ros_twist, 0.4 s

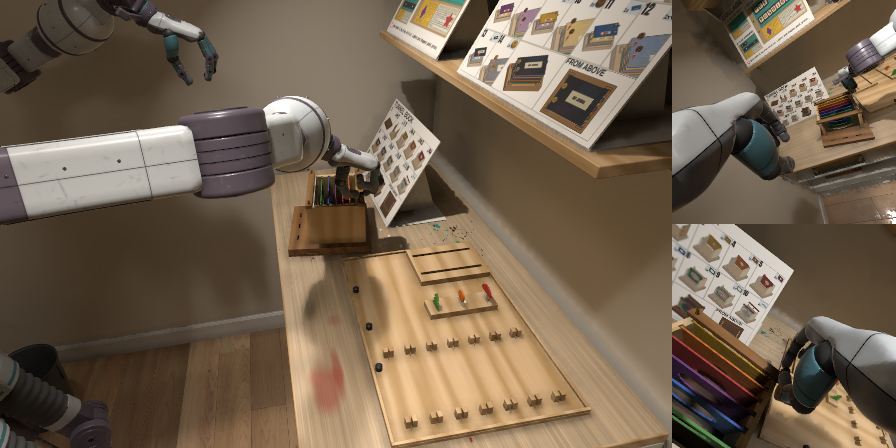R 891 38 172, 7 -3 -100, 95 -29 7, 1, tips 25 41 133, 28 71 136, 9 55 79. L 588 393 463, 11 -1 -99, -99 11 -11, 30, tips 21 -33 153, 30 -83 155, 6 -83 155. Base. Camera 408 -855 746, 34 77 -54, 90 -44 -5

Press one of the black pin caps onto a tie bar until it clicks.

right_twist: {linear: {x: 0.003, y: 0.002, z: -0.012}, angular: {x: -0.07, y: -0.04, z: 0.00}}
right_gripper: {position: 0.000}
right_thumb: {thumb_x: 0.000, thumb_y: 0.000, thumb_z: 0.000}
right_index: {index_x: 0.000, index_y: 0.000, index_z: 0.000}
right_middle: {middle_x: 0.000, middle_y: 0.000, middle_z: 0.000}
left_twist: {linear: {x: 0.000, y: 0.000, z: 0.000}, angular: {x: 0.00, y: 0.00, z: 0.00}}
left_gripper: {position: 0.030}
left_thumb: {thumb_x: 0.000, thumb_y: 0.000, thumb_z: 0.000}
left_index: {index_x: 0.000, index_y: 0.000, index_z: 0.000}
left_middle: {middle_x: 0.000, middle_y: 0.000, middle_z: 0.000}
cmd_vel: {linear: {x: 0.000, y: 0.000}, angular: {z: 0.000}}
